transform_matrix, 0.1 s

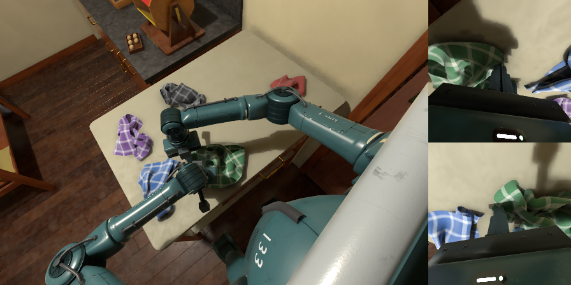R 452 66 844, -13 5 -99, -30 -95 -1, 0. L 374 58 846, 28 -17 -95, 55 84 1, 2. Base. Camera 153 85 1505, 41 -17 -90, -56 -83 -9
right matrix: 0.944 -0.304 -0.129 0.452 -0.300 -0.953 0.051 0.066 -0.139 -0.009 -0.990 0.844; gripper: 0.000
left matrix: -0.788 0.549 0.279 0.374 0.523 0.836 -0.168 0.058 -0.325 0.014 -0.946 0.846; gripper: 0.002
base: 0.000 0.000 0.000

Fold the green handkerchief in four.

right matrix: 0.943 -0.304 -0.137 0.453 -0.300 -0.953 0.048 0.065 -0.146 -0.004 -0.989 0.850; gripper: 0.012
left matrix: -0.790 0.548 0.274 0.373 0.523 0.836 -0.165 0.059 -0.320 0.013 -0.947 0.843; gripper: 0.000
